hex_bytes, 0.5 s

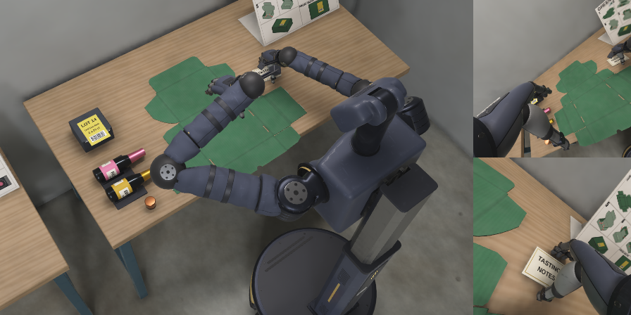R 186 1705 1439, 0 100 1, -42 -1 91, 84, tips 15 -3 125, 21 97 126, 4 97 125, -12 97 122, -27 97 106. L 27 1315 989, 0 100 0, 60 0 -80, 96, tips 15 12 123, 21 -106 124, 4 -106 125, -13 -107 122, -28 -104 102. Base. Camera 2502, 3 86 52, 100 -4 0

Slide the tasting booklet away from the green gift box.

80780280A80080080057A7FE8808008017748008007648008017698007FE78782C800800800800800800000800800800800800800800800800800800800800800800800800800
